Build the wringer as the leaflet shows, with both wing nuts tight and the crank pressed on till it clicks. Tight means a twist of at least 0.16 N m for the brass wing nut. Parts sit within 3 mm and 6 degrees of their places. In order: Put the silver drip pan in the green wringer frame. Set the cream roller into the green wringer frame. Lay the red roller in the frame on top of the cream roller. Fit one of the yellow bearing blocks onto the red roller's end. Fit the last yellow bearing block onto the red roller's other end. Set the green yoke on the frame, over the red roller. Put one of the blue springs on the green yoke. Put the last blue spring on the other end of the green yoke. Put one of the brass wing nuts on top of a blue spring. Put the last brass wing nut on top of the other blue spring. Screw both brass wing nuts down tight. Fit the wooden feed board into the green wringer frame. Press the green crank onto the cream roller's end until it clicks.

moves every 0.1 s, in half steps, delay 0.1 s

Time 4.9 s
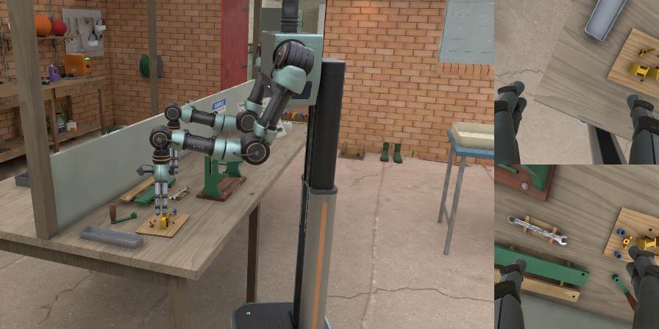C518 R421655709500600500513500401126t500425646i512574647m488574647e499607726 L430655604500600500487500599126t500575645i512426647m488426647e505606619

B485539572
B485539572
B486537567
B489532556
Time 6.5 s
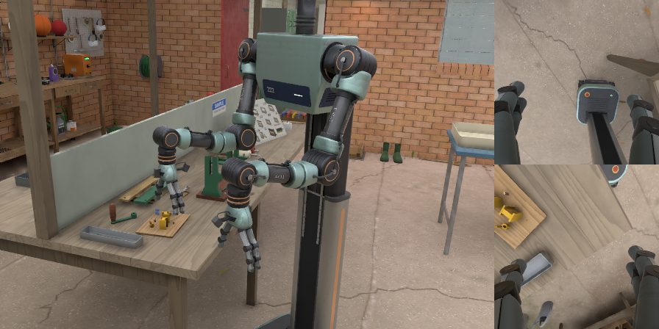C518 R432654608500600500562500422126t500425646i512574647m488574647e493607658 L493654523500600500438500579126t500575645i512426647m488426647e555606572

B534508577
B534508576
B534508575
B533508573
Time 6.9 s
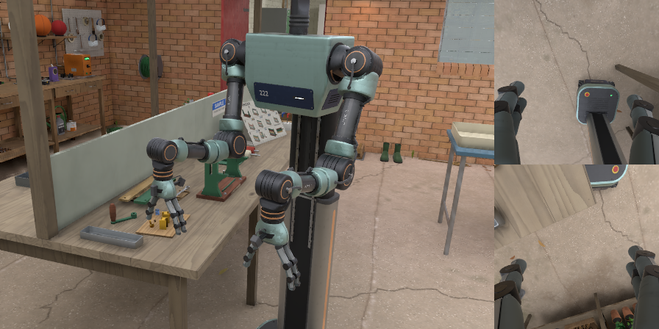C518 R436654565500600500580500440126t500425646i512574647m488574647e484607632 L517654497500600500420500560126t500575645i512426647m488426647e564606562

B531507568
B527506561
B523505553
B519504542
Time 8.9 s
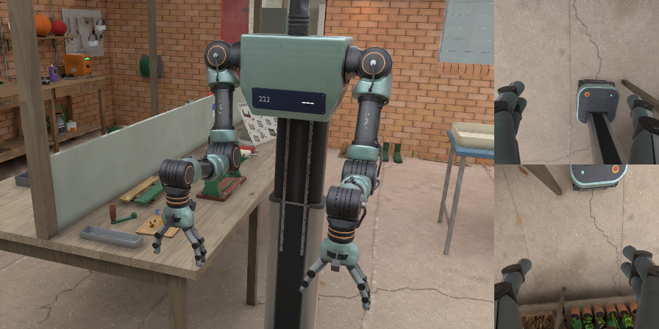C518 R452655522500600500592500461113t500434646i512564647m488564647e480608595 L551654477500600500406500535126t500575645i512426647m488426647e579606551

R443516574500530500500t500507500i500489500m500489500
R437518587500534500500t500506500i500489500m500489500
R434520590498536499500t500506500i500488500m500488500
R435518589500536500500t500507500i500489500m500489500
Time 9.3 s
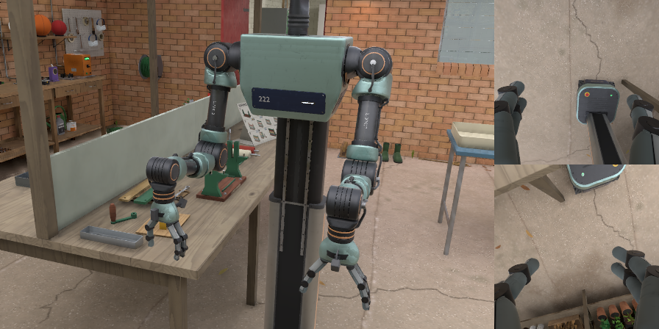C518 R440659538500600500580500440092t500443646i512552647m488552647e469611610 L551654477500600500406500535126t500575645i512426647m488426647e579606551

R436518585500536500500t500507500i500496500m500496500
R435520587500538500500t500508500i500496500m500496500
R437518587500536500500t500508500
R435518589500536500500t500508500i500490499m500490499
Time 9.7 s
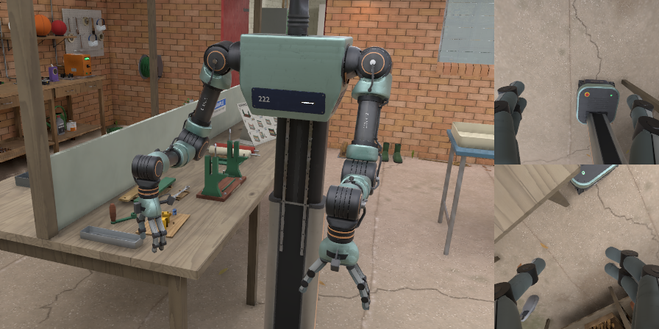C518 R425663557500600500561500420075t500452646i512544647m488544647e451607631 L551654477500600500406500535126t500575645i512426647m488426647e579606551

R435518587500536500500t500500499i500499500m500499500
R437520589500536500500t500501500i500498500m500498500
R437520587500536500500i500504500m500504500
R437518587500536500500
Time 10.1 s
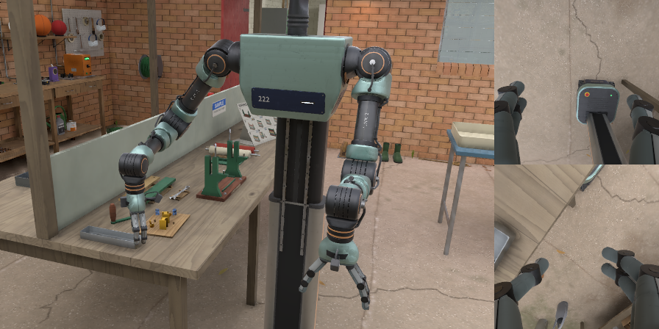C518 R411668576500600500537500407068t500455646i512540647m488540647e434593649 L551654477500600500406500535126t500575645i512426647m488426647e579606551

R437518587500536500500t500501500i500502500m500502500
R435518589500536500500
R435518587500536500500
R437518587499536502500
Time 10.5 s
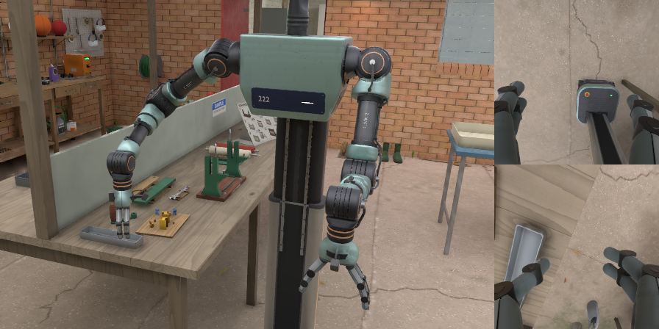C518 R396672595500600500510500401069t500456646i512542646m488542646e421575659 L551654477500600500406500535126t500575645i512426647m488426647e579606551

R437518589499536502500
R440516586500534500500
R440516584500534500500
R445516575500532500500
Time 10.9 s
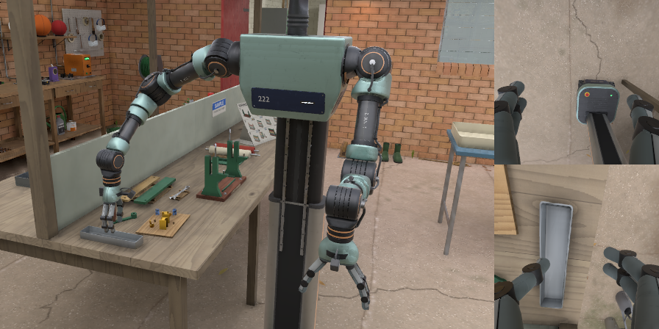C518 R382677614500600500483500402069t500456646i512542647m488542647e416564661 L551654477500600500406500535126t500575645i512426647m488426647e579606551

R459510556502522501500
R476506537501514503500
R490502518
R500498506500502500500
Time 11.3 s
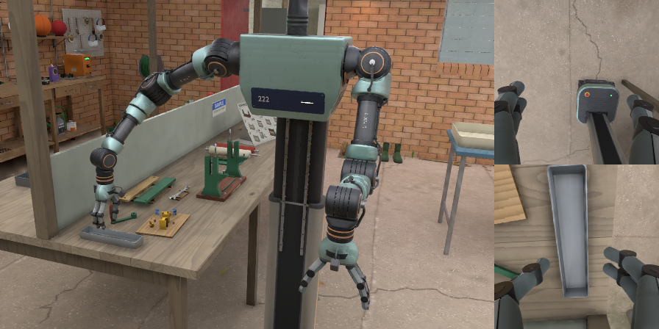C518 R373680625500600500468500405069t500456646i512542647m488542647e416564661 L551654477500600500406500535126t500575645i512426647m488426647e579606551

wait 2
L502498501
hold
R504496501
R506496502
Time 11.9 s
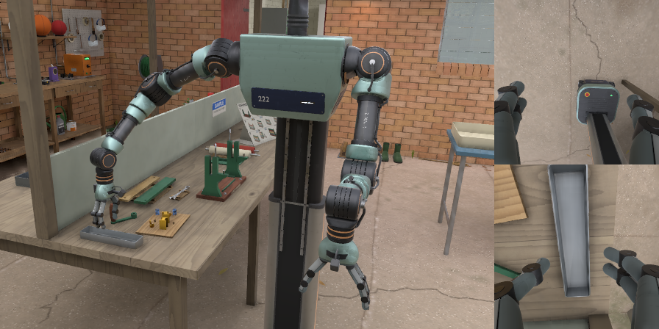C518 R373680625500600500467500405069t500456646i512542647m488542647e416564661 L551654477500600500406500535126t500575645i512426647m488426647e579606551

hold
R504496501
hold
hold
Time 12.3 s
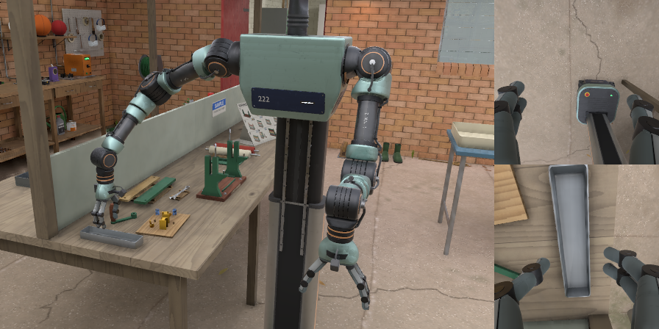C518 R374679625500600500467500405069t500456646i512542647m488542647e416564661 L551654477500600500406500535126t500575645i512426647m488426647e579606551

R507524504
R511548505500498500500
R511550504
R506538502
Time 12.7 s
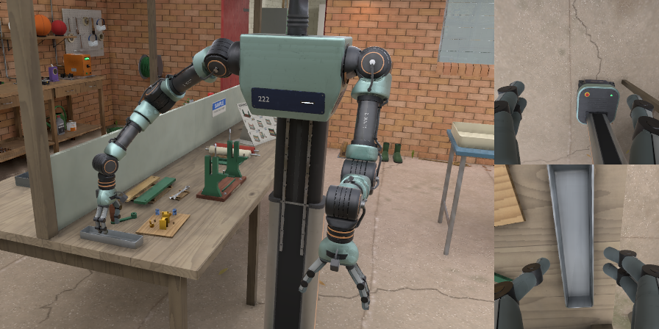C518 R375685625500600500468500405069t500456646i512542647m488542647e420571661 L551654477500600500406500535126t500575645i512426647m488426647e579606551

R504532501499500502500
R504524501
R504516501
R502510501
